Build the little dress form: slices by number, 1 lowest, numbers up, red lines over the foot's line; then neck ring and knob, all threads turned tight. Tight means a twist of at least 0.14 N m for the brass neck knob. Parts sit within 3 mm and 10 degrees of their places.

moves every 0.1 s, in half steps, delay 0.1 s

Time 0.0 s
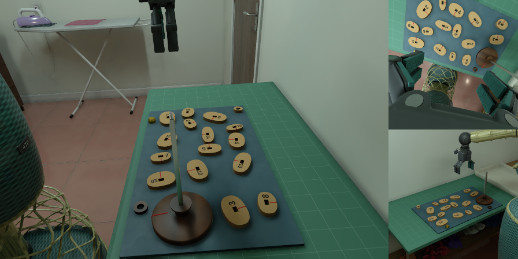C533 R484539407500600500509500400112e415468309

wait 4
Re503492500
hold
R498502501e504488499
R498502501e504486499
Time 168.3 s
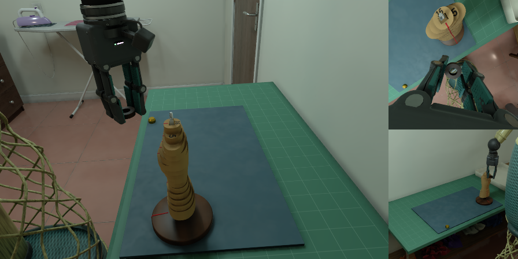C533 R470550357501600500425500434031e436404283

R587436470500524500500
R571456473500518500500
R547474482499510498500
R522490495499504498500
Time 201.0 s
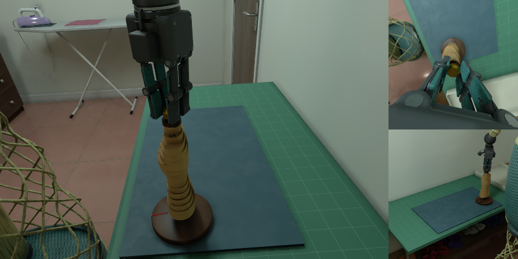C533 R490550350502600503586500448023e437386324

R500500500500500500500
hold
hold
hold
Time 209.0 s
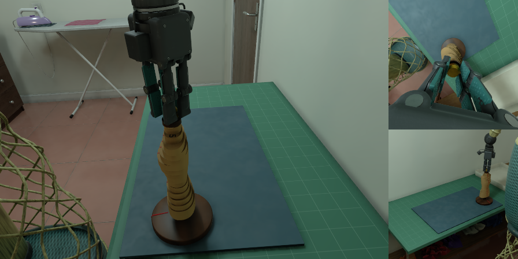C533 R490550350502600503566500425024e437386324

R498504501501502502500
hold
R498504504
R501500502500500500500
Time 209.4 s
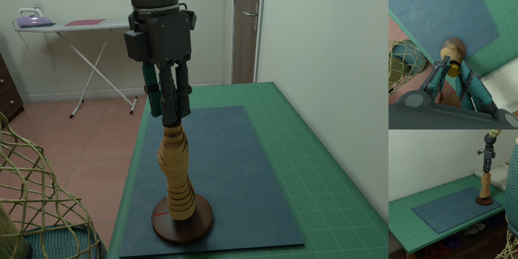C533 R490550350502600503564501423024e437386325

hold
hold
hold
R500500503500500500514
R500502503
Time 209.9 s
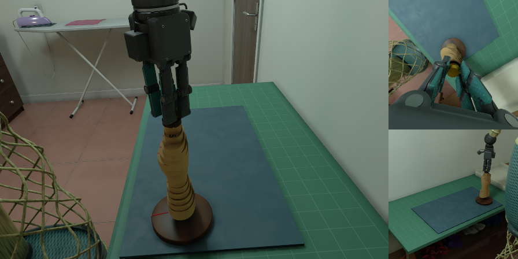C533 R490550350502600503564501423024e437386325

hold
R498502501501500502500
R498500501501492502500
R498500501499454498500
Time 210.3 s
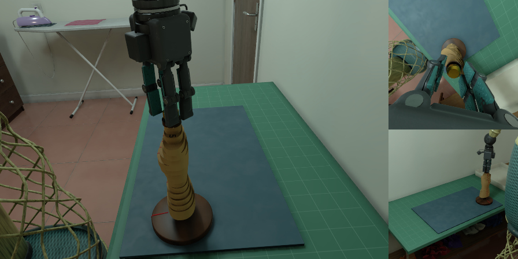C533 R490550350502600503565501424038e438387325

R498500501497412497500
R499500498497392497500
R500500497499388496500
R500498500500390497500
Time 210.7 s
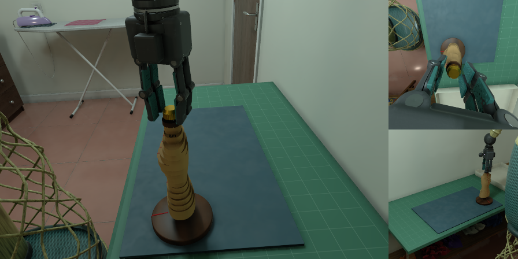C533 R489550350502600502598499481038e438390314

R498498501497390497500
R500500500497390497500e500538428
R500500503497390497500
R501498502497390497500
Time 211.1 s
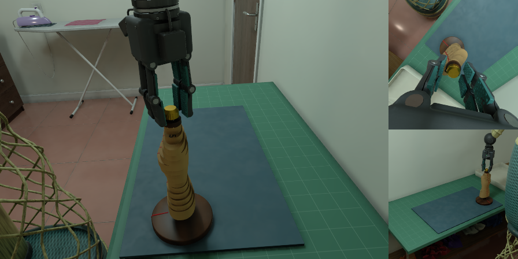C533 R489550350502600502579497561038e438397296

R500498500497390497500
R500500500500392497500
R498500501500394497500e498540447
R498500501497394497500
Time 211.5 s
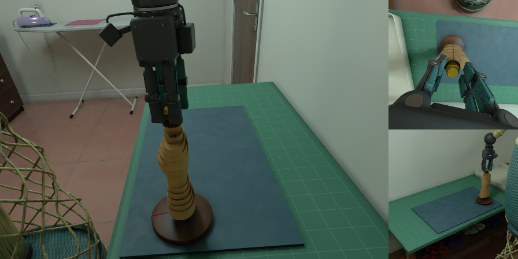C533 R490550350502600502507497600038e437407281

R500498503497394497500
R500500503497396497500
R500500500497400497500
R500500500499400498500
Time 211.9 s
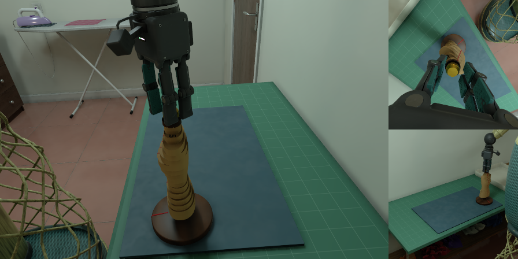C533 R489550350503600502433501574038e437415273

R498500501499400498500
R498498501497400497500
R500498500497398497500
R500500500499412498500
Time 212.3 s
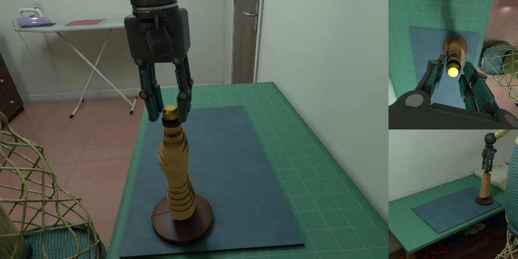C533 R489550350503600502400503506038e436422266

R498500501500450500500
hold
hold
hold
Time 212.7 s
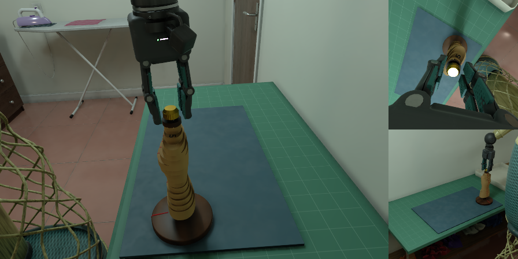C533 R489550350503600503403503474038e436425264

hold
R500500500500500500462
hold
R500500500
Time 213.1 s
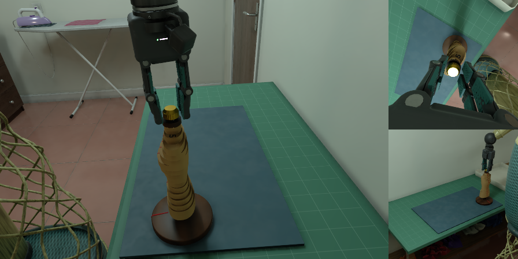C533 R489550350503600503403503475025e436425264

hold
hold
R500502500
R500504500
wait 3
R500504500500510500500
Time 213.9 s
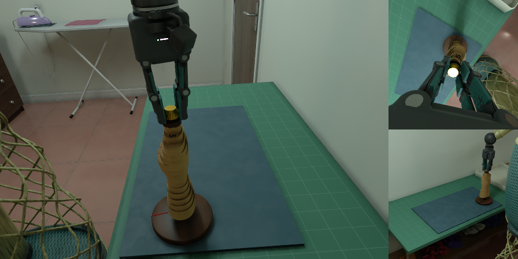C533 R489550350503600503403503475024e436425264

R500504500500536500500
R500504500501558502500
R500504500501568502500
R500504500501570502500
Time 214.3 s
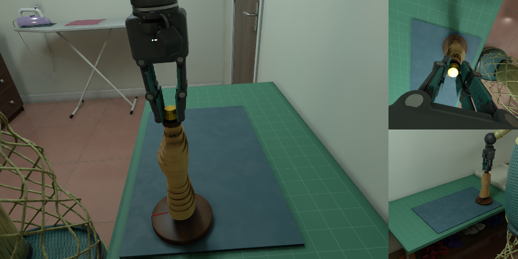C533 R489550350503600503400503505024e436423265

R500504500501570502500
R500504500503570503500
R500504500503570503500
R500504500501570504500
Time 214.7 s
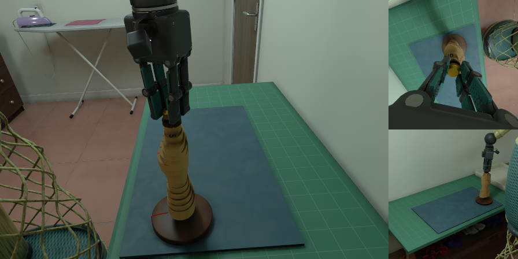C533 R490550350503600503416501555024e436420268

R500502500501570504500
R500504500501570502500
R498504501501570502500
R498504501503570503500
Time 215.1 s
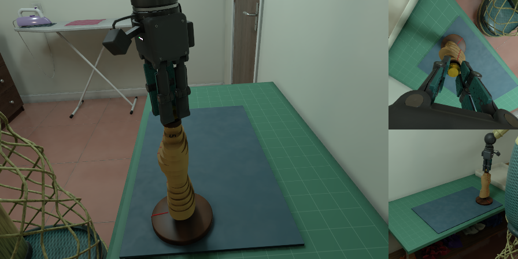C533 R490550350503600502456499590024e437415272

R500504500503570503500
R498504501503570503500
R498504501503570503500
R498504501503570503500
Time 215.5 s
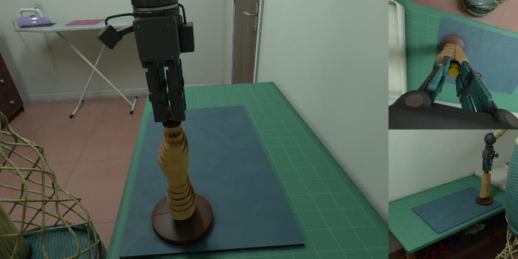C533 R490550350503600502507498600024e437410277

R498504501503570503500
R498504501503570503500
R498502501503570503500
R498504501503570503500
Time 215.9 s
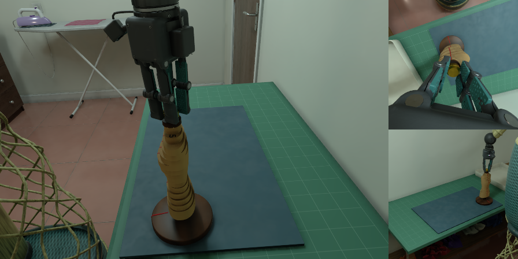C533 R490550350502600503557496582023e437405283

R498504501500570503500
R498504501500570503500
R498504501503570503500
R498504501503570503500
